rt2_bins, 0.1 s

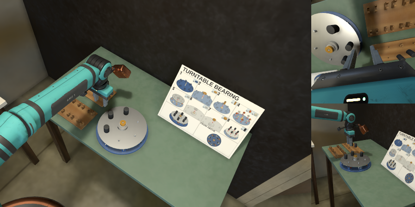R 688 100 930, 0 0 -100, -10 99 0, 41. Camera 246 -393 1847, 53 26 -81, 60 -79 14

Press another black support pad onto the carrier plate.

0 139 146 127 128 126 119 160
